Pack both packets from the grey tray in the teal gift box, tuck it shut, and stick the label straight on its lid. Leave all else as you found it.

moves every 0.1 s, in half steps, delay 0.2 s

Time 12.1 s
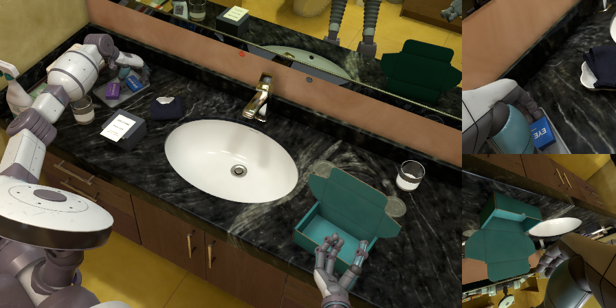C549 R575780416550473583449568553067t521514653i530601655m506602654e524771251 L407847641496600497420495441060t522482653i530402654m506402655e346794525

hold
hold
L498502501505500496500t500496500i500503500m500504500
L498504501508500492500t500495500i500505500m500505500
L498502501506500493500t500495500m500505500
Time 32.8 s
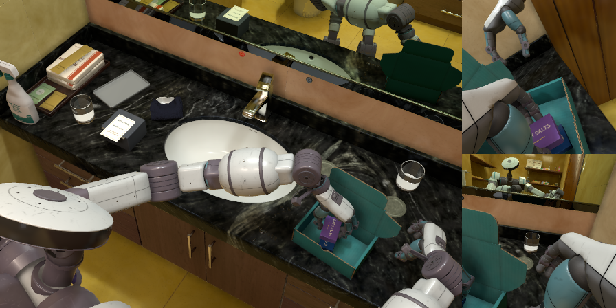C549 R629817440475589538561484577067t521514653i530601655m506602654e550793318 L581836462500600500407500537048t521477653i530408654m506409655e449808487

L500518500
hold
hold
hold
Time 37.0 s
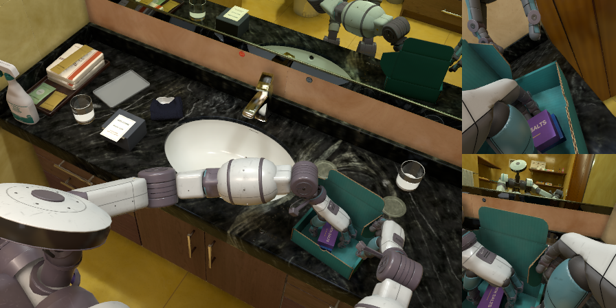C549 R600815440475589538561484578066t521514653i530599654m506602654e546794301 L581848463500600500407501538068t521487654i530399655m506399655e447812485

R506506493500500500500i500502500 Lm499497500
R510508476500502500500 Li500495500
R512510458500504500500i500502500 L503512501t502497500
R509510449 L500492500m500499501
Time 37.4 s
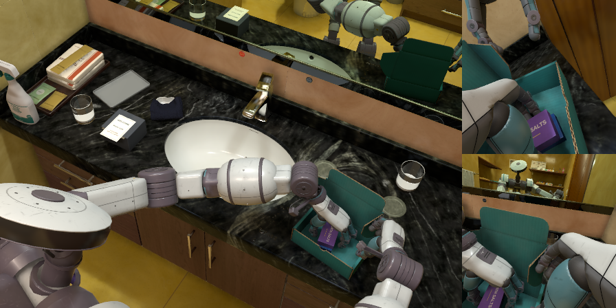C549 R601815440475589538561484578066t521514653i531600654m506602654e546795301 L581848463501600499407501538068t521487653i530399655m505398654e447812485

R502510443 L499458498500500500500i499495500
R490504446499496498500 L494414496500502500500t500500499i499500500m501501500
R471502469502486490500i499500500 L488382497500500500500t499501500i500503500
R449500507508470477500 L480374498497494499500t499502500i501504500e502454530
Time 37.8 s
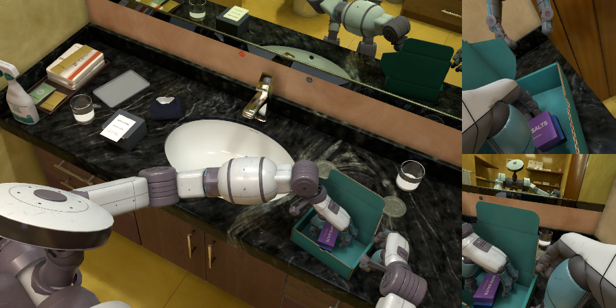C549 R602817431476589538562484576067t521514653i531602654m506602654e543793292 L581846463500600499407500538069t523484653i530394655m505396655e447812486

R442508542513456469500 L476372504495486498500m500501500e494456533
R455512563514448466500 L473372509493480499500e491456534
R468518572516444467500 L476368510492478497500i500501500
R475518574517442469500 L481366512491476495500
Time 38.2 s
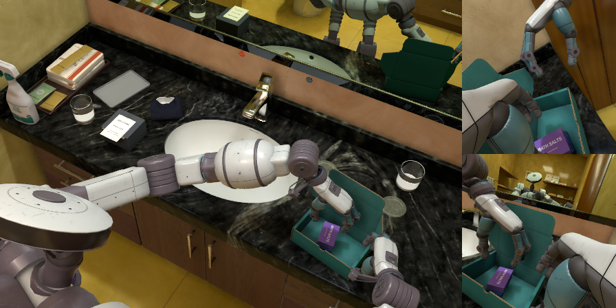C549 R594818430482590539544472585067t521514653i530602654m506602654e541795288 L577820462502600498406502534068t522486653i530397655m506397655e447803492

R474520572518442471500e507550593 L492364512490474491500
R475522574518444471500e505542598 L507360517489470489500
R479540574517454473500 L533384532489468489500
R488566570511468480500 L565426551492472492500
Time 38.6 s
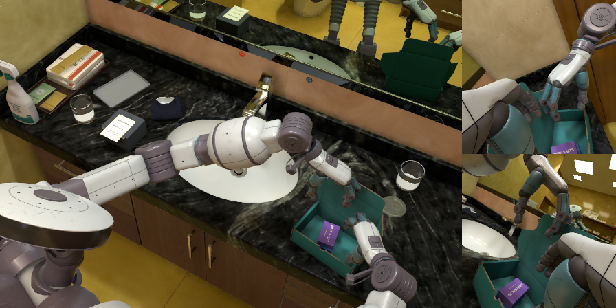C549 R588821445486589543500457590067t521514653i530602654m506602654e542806304 L574793464507600493402508517068t522486653i530398655m506398655e447794497

R499588553504482490500 L590476568494476496500
R504588531 L602498576495478498500
R503572512 L589520566497482499500
R499546503e493514503 L560542544501488497500
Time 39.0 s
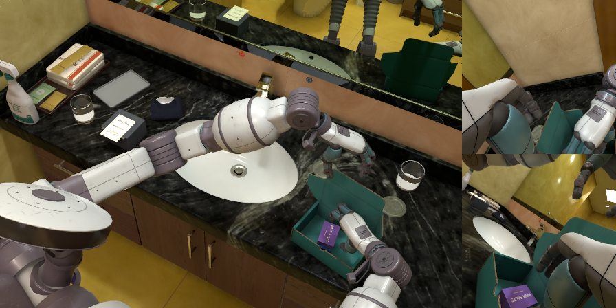C549 R584833459487587547471451582067t521514653i530602654m506602654e541814322 L585775474514598488401513496068t522486653i530398655m506398655e454782494

R499528498e497506499 L532558523503492497500
R500522500e497506499 L511562511
R499520503 L503548503
Rt500498500 L501526502
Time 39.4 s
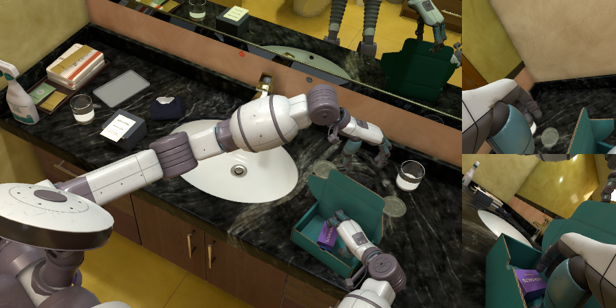C549 R585844460487587547470451582067t521514653i530602654m506602654e539818324 L599782483515598487402513487068t522486653i530398655m506398655e461778488

L503508501
Rt500495500
Rt500494500
Rt500493500
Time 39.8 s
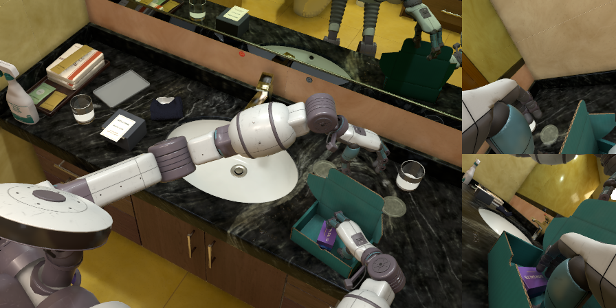C549 R585845460487588546470452583063t521518653i530602654m506602654e539818324 L599787484516598488402514486068t522486653i530398655m506398655e460782488

Rt500492501
Rt500492501 L503504501
Rt500491501
hold
Rt500490500
hold
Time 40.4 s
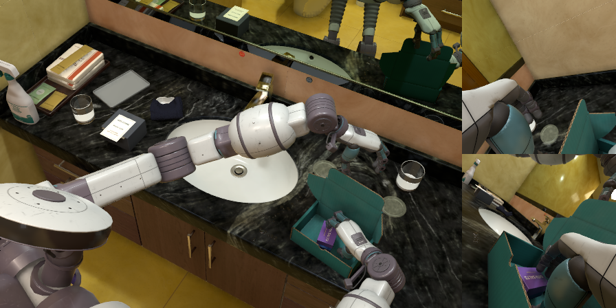C549 R585845460488588546470452583064t521517653i530602654m506602654e539818324 L599788484516598488402514486068t522486653i530398655m506398655e459782488

Rt501489500 L502502499
L492500486
Rt501488500 L479500470498502501500e484516513
L466502456e476524519
Rt500487500 L457504451
L457514444499502503500
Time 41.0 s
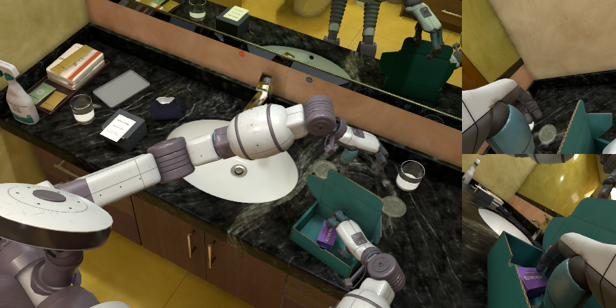C549 R585845460488588546470452583064t522517653i530602654m506602654e539818325 L597788481516598488402514487068t522486653i530398655m506398655e458784489

Rt500487500 L458526448500502504500
L468540455498502512500
L478554464497502519500
Rt501486500 L490568476496504526500t501504500
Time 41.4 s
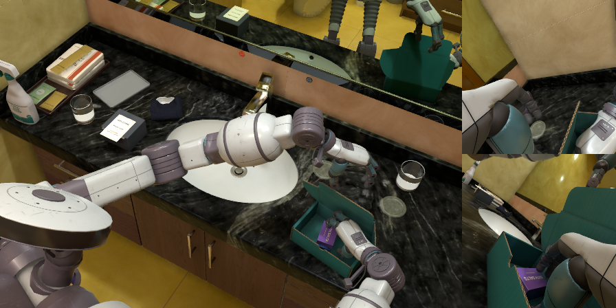C549 R585844460488588546470452583065t521516653i530602654m506602654e539818325 L588790470515598488402514488067t521485653i530398655m506398655e453791492

Rt502485500m499502500 L501578487495504528500
L511570500496504526500t502505501
L515556509498502520500t502505501
R503516501501500502500t502484500m498503500 L518536516499502513500t502504501
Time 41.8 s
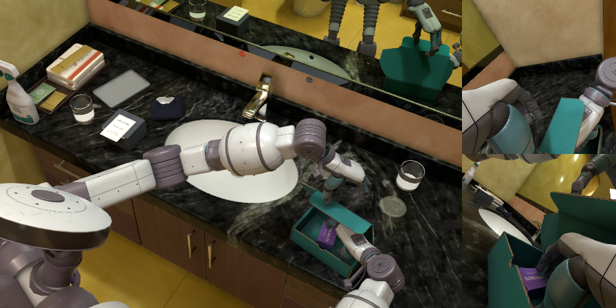C549 R585844460488587547470452582064t520516653i530602654m507600655e539819324 L583800464499599485401498490065t520483653i530398655m506398655e455792489

L521516524t500501500
Rt502483500 L522504526501500502500
L522504526t497498500
Rt502484499m501500500 L517504519500500500500t496497500
